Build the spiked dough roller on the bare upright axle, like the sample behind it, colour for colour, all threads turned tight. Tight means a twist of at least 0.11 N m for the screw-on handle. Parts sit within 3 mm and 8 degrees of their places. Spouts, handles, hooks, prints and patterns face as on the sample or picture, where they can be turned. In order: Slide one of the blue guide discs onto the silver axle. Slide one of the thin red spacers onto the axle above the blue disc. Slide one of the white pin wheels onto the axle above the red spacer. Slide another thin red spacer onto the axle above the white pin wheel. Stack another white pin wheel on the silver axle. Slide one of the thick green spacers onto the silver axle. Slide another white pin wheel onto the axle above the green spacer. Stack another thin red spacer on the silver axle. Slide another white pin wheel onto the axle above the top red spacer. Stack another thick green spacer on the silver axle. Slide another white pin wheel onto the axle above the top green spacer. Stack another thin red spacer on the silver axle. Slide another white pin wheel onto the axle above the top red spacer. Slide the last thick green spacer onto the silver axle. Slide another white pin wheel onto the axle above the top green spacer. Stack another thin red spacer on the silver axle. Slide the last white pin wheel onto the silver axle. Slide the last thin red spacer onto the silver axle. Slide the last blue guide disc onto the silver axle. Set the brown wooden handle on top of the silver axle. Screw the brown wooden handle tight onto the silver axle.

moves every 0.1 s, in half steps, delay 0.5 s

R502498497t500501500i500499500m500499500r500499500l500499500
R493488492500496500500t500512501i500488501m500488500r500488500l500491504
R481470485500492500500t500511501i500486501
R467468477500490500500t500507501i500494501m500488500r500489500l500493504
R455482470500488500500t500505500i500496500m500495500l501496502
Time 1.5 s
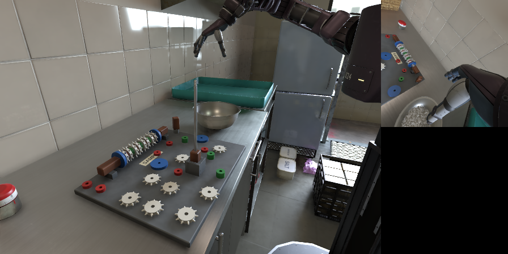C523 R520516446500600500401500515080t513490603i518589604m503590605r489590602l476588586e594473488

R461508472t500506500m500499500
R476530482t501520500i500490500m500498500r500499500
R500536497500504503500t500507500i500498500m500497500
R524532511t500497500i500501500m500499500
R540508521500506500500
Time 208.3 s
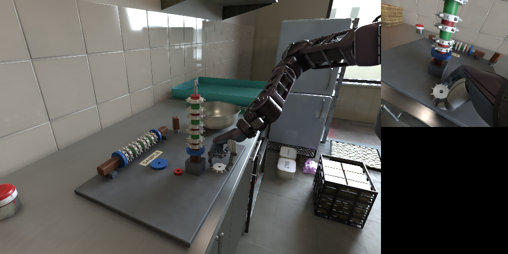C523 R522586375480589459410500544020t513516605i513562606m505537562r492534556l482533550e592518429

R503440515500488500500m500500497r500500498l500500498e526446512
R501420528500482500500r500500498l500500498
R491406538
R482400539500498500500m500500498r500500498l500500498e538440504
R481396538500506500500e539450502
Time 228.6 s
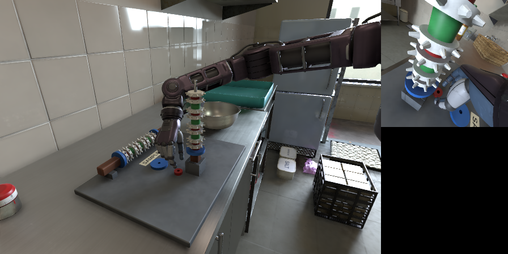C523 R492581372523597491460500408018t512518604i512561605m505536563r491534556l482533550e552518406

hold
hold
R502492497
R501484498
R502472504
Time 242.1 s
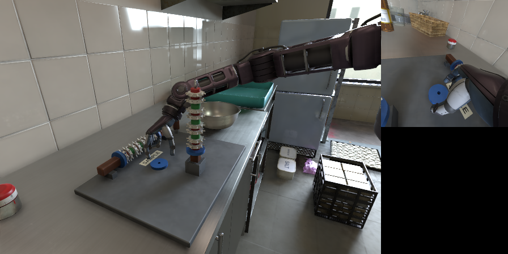C523 R479581382513589456404500472036t513505605i513572606m506537562r492534555l482533550e558522411

hold
Rt500504500i500497500
hold
Ri500496500
Rt500503500i500496500
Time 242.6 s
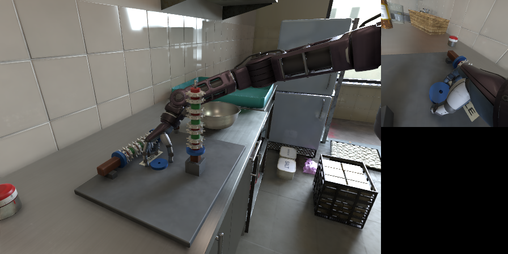C523 R477586381513589456404500472039t513504605i513574606m505537562r492534556l482533550e556525408

Rt500503500i500496500
Ri500496500
Ri500497500
Rt501508499i501492499m500500498r500500498l500500498
Rt501514498i501486498m500500497
Rt501514498r500500497l501500498
R503492500t500517498i501484498m500500497l501501498
R503476502500502500500m500500497r500500498
R507454511500508500500r500500498l500500498
R514434524502514501500t501516498i502484498m500500497r499500498l500500498
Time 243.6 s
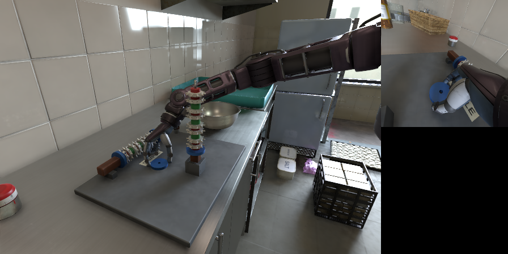C523 R477586381513589456404500472032t513508605i513569606m505537562r492534555l482533550e556525408

R523418533500522500500
R532408537500530500500m500500498r500500498l500500498e554420554
R537404531500532500500m500500498r500500498e559408548
R543400523500532500500e562404538
R543398516498532499500e562404528
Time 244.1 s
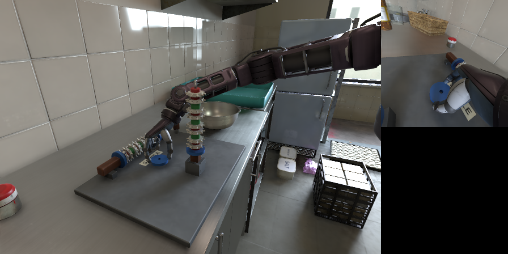C523 R478582382512589456403500475030t512510604i512568605m505537557r492534552l483534547e558522411

R543400510498532499500m500501498r500501498l500501499e558408517
R544400506498532499500
R546400500500532500500e564436509
R551402489500532500500e564450506
R555410474501532498500
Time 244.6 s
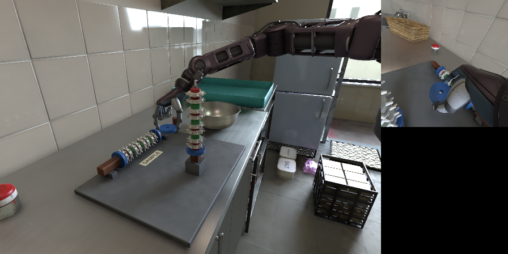C523 R485559391500589455400499499030t512509604i513568605m505537554r492534549l482533544e572501423

R555424459500528497500
R550440452498524499500
R540460455498516499500
R530478465500510500500
R517492478501506498500
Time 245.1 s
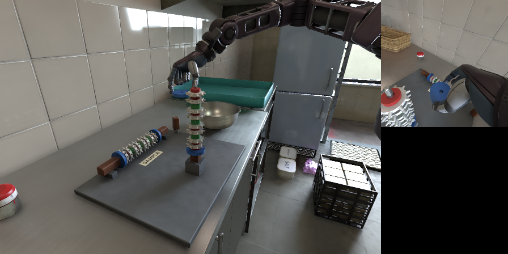C523 R497533393487589457404499528031t512509604i513568605m505538552r492535547l482534543e588481426

R507498488
hold
hold
hold
hold
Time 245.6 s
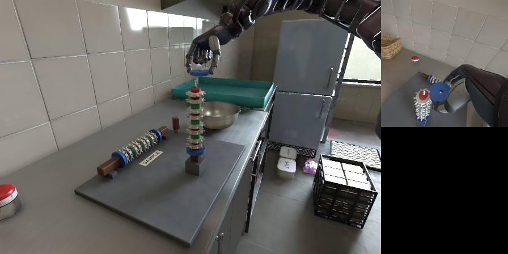C523 R508520383479589460411499545031t512509604i513568605m505538552r492535547l482534543e596474425

hold
hold
R499500494
hold
R500500497
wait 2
R498500493t502516498r500501499l500501499
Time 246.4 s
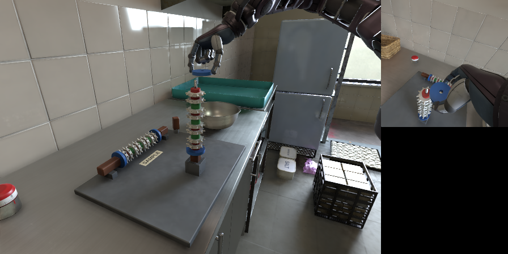C523 R509519382479589460411500546031t512509604i513568605m505538552r492535547l482534543e596474425

R496500489
R495498486
R494498485
R495500486e492490494
R495500486
R495500486
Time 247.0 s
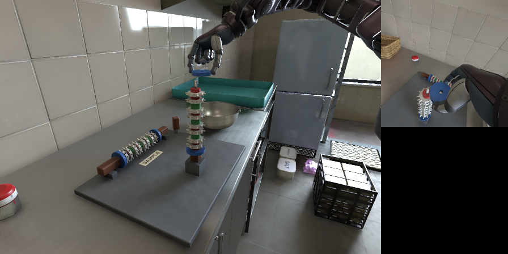C523 R509520381479589460411500546031t513509604i513568605m505538552r492535547l482535543e596473425

R495500486
R494500488
R494500488
R495500486
R495500486
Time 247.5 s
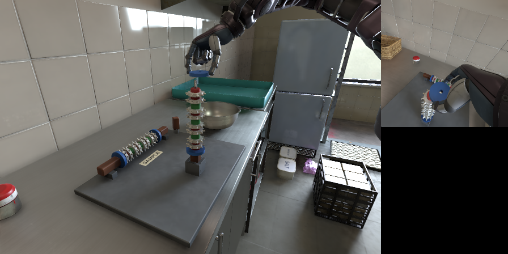C523 R507520378479589460411500546031t513509604i513568605m505538552r492536547l482535542e593471424

R495502486
R493502487
R496502489
R498506493
R501508496
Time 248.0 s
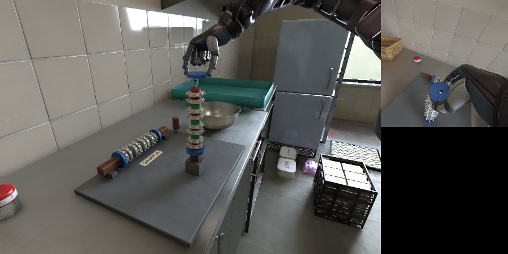C523 R506520376479589460411500546031t513509604i513568605m505538552r492536547l482535542e590471423

R501510498
R501510498
R500510497
R500508497
R500508497
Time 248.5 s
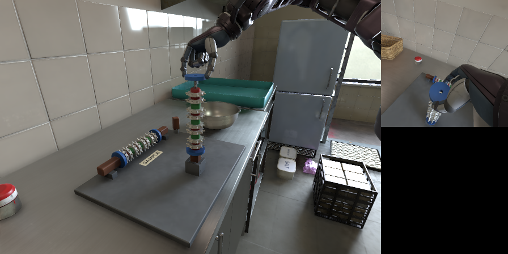C523 R505521374479589460411500546031t513509604i513568605m505538552r492536547l482535542e588470422

R501510496
R501510496
R501510498
R501508498
R500506497
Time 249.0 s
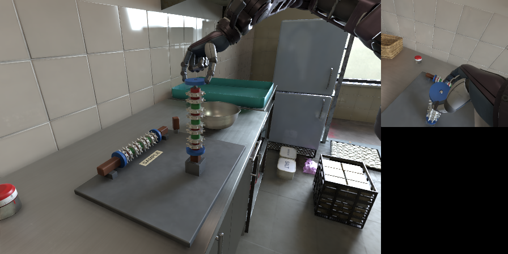C523 R505524374479589460411500546031t513509604i513568605m505538552r492536547l482535542e587472422

R500496497
hold
hold
hold
hold
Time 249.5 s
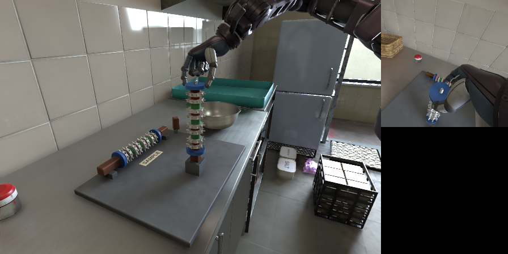C523 R505526374479589460411500546031t513509604i513568605m505538552r492536547l482535542e586473423

Rt499517498
R500500497
R500504497
hold
Rt502516498
R501500496
hold
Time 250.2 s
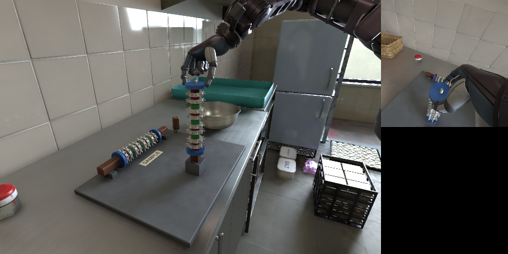C523 R505526374479589460411500546031t513509604i513568605m505538552r492536547l482535542e586473423

hold
R501498498t501508499i501492499
R501496498t499500500i500499500
R501490498t500498500i500502500
R502484501t500496500i500504500
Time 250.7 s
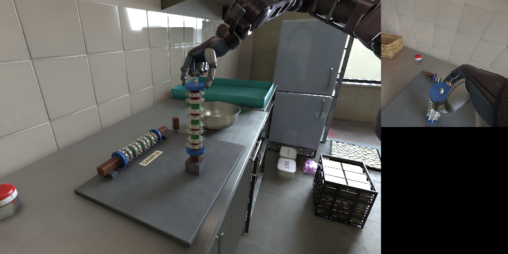C523 R505526374479589460411500546031t512509604i513568605m505538552r492536547l482535542e586473423

R505486519501504498500t500494500i500507500m500499502r500500501l500500501
R508490542504508498500t500495500m500499505r500499503l500498504
R503502568508518496500t500498500i500503500r500498506l500499503
R495516585512526491500m500500505r500500504l501498505e515506507
R483528591515530491500m500500505r500500502l500500503e498510503
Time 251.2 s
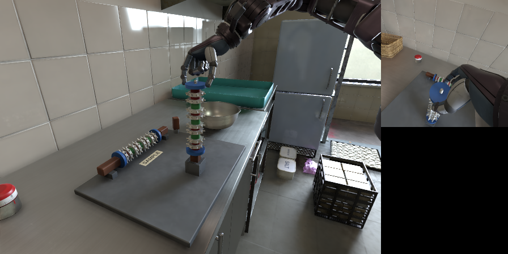C523 R505525374479589460411500546034t512507604i513569605m505538552r492536547l482535542e586473423

R471536589516530489500m500500505r500500502e480520502
R464546586514532488500l500500501
R460552581515532487500l500500501
R460556578515530487500r500500503l501499502e446524491
R460558575514530485500r500500502e443536492
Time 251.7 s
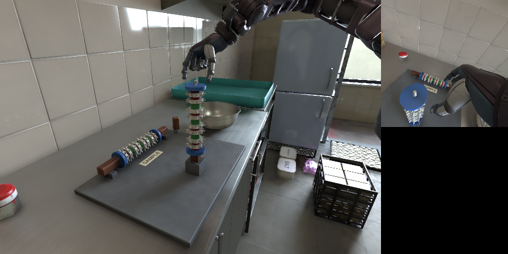C523 R505526390478592469419500558040t512503604i513575605m505537558r492534552l482533547e591474424

R462562575512530484500e440536486
R465568571512532484500e436532478
R470570568512532484500e432534473
R473570560509530485500e434542471
R479568550508528486500e438544469
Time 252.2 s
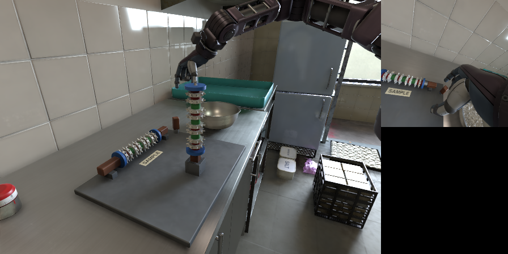C523 R496539413483597486437500578040t512503604i513575605m505537562r492534554l482533549e582479424

R485564539506522489500
R492550524505514494500
R496536512502508497500
R498516503
R500504497
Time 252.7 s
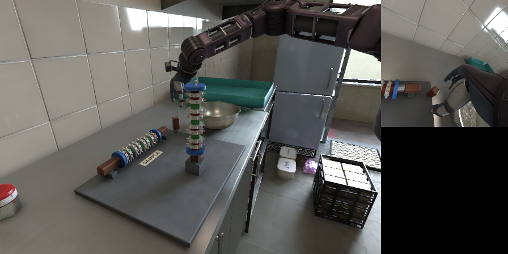C523 R489557431496600497461501592040t512503604i513575605m505537562r492534555l482533550e566488418

R500498497502500501500
hold
R501500498t500506500i500495500
R502510501t500512500i500489500
R504520505i500489500
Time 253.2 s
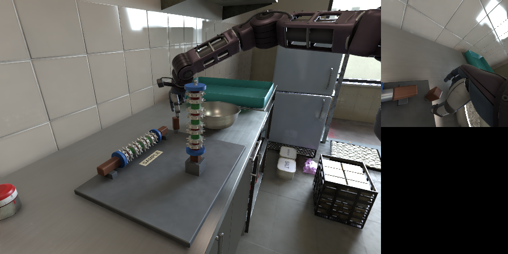C523 R487566437500600499470501595040t512503604i513575605m505537562r492534555l482533550e558497414

R502530504t500503500i500497500
R502534504t501507499i501493499m500500498r500500499l500500499
R500528500t500502500i500498500m500499500r500500501l500501500
R501518498t500499500i500499500l500500501
R502508497t500504500i500494500r499500500l500500499
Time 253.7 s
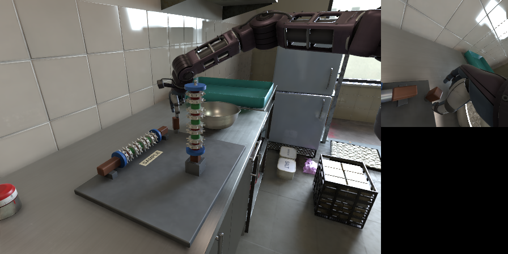C523 R487568437500600500470500595029t512510604i513568606m505537562r492534555l482533550e558497414

Rt500501500i499500500m500500501r499500500l500499500
Rt500501500
R500498497m500501500l500500501
hold
Rt500504500i500495500
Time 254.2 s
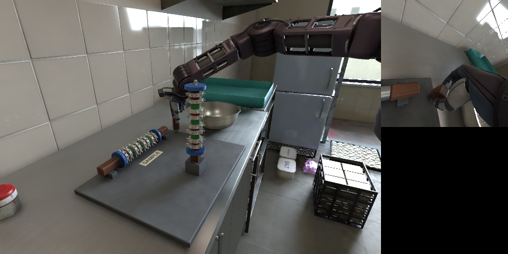C523 R487575438500600500470500595022t513515604i513563605m505536562r492534556l482533550e557502413

Rt500505500
Ri500494500r501500500
Rt500504500i500494500
Rt499504500
Rt500504500i500499500
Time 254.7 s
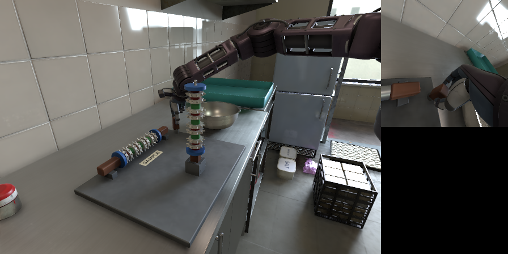C523 R487575438500600500470500595021t513516604i512562605m505537562r491534556l482533550e557502413

Rt500504499i501494498l500500499
Rt501509497i502489496m500500498r500500498l501500498
Rt502514496i503484495m500500497
Rr500500497l501500498
Rm500500497l501500498
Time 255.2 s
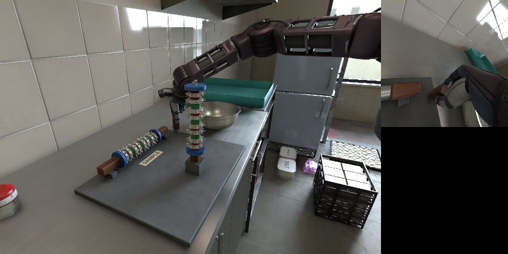C523 R487575438500600500470500595012t512521605i512556606m505537562r492534556l482533550e557502413

Rr500500498
Rm500500497r499500498l500500498
hold
Rt502515496i501487496m500500497r500500498l500500498
hold
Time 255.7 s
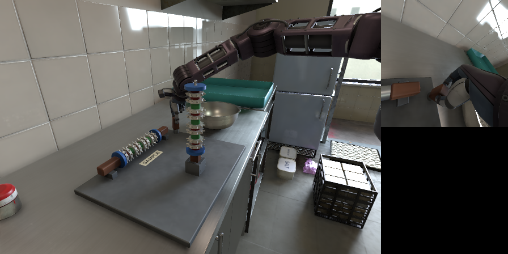C523 R487575438500600500470500595010t513522604i514554605m505537559r492534553l483533548e557502413

R504496498m500500498r500500498l500500498
hold
Rm500501498r500501498l500501499
R500498497
hold
R500494497
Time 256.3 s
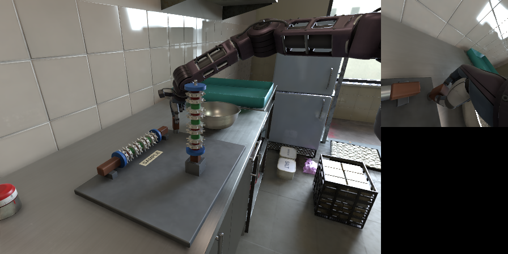C523 R487575438500600500470500595010t513523604i513554605m506537555r492534550l482533545e557502413

R502480497t501514496r499501499l500501499e500486503
R502462497e500466500
R502450497e500452500
R502450497e500452500
R501456498e498458499
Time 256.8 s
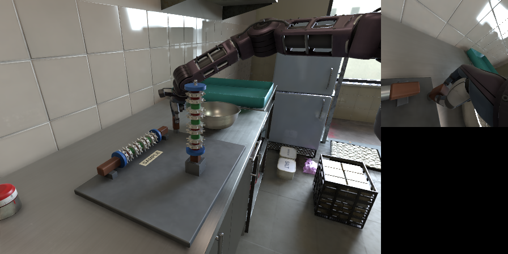C523 R487575438500600500470500595011t513523604i513554605m506538553r492535548l482534544e557502413

R501470498
hold
Re499498502
hold
hold
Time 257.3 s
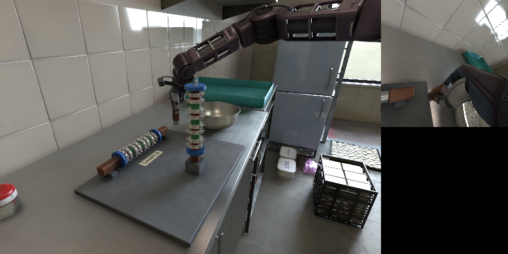C523 R487565438500600500470500595011t513523604i513554605m506538553r491535547l482535543e557494413

hold
R502480494500498500500
R503460487500494500500
R506438472500484500500
R510422457500474500500
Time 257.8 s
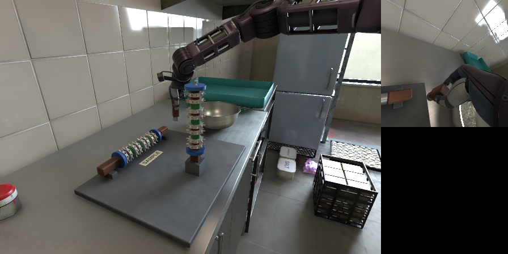C523 R487562438500600500470500595011t513523604i513554605m506538553r491535547l482535543e557490413

R514414443500466500500e540440521
R518414431500462500500e541438516
R522418423500462500500
R524420420500462500500
R529420416500460500500
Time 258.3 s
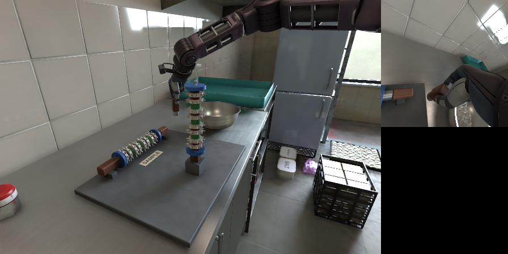C523 R488554435500600500462500593011t513523604i513554605m506538553r491535547l482535543e560485415

R533422415498460499500
R534426410500462497500e533456500
R534432407500462497500e530456498
R533438405498460499500e524462496
R533444405498460499500
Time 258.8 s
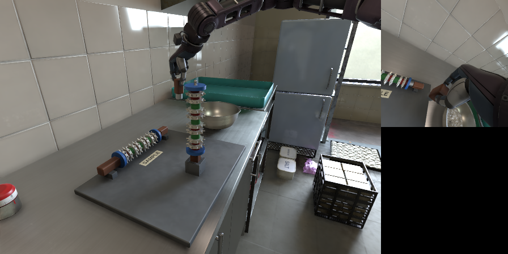C523 R493533417499600501434499575011t513523604i513554605m506538553r491535547l482535543e570471420

R531454410498466499500
R525464418500472500500
R516480437500480500500
R508492453498488499500
R504498475
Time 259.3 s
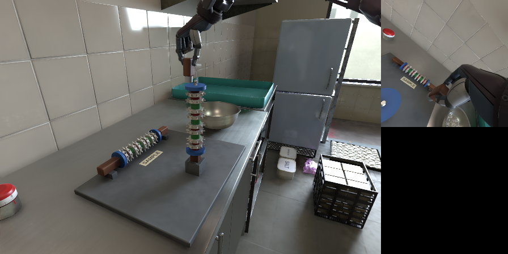C523 R501515394500600500412499548011t513523604i513554605m506538553r491535547l482535543e578460420

hold
hold
hold
Re501492496
R499498494e507470485
